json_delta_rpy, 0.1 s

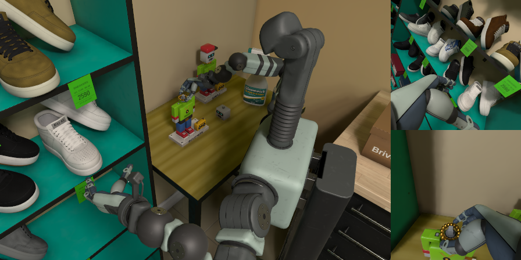R 498 -319 221, 39 52 -76, 81 -59 1, 27, tips 13 11 104, 12 64 105, 5 37 56, -8 35 50. L 375 303 436, 55 -82 -12, -77 -56 30, 81, tips 13 10 103, 18 -89 104, 3 -89 105, -11 -90 102. Base. Camera 8 647 986, 31 -68 -66, -91 -42 1

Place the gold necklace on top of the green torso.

{"right": {"position": {"x": 0.0, "y": -0.2, "z": -2.2}, "grip": 0.15}}
